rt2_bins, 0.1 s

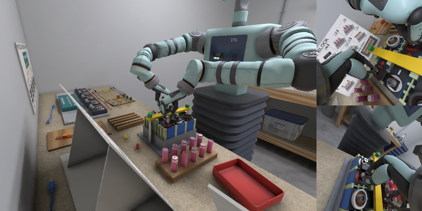R 418 -49 128, 0 0 -100, -91 42 0, 1, tips 13 30 104, 15 50 105, 5 38 53. L 470 57 129, 0 0 -100, -94 34 0, 1, tips 14 -30 104, 14 -50 105, 5 -37 53. Base. Camera 822 482 378, -54 -77 -34, -82 57 2

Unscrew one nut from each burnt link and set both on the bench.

0 128 128 128 128 128 128 255 128 128 128 128 128 128 128 128 128 128 128 128 128 128 128 255 128 128 128 128 128 128 128 128 128 128 128 128
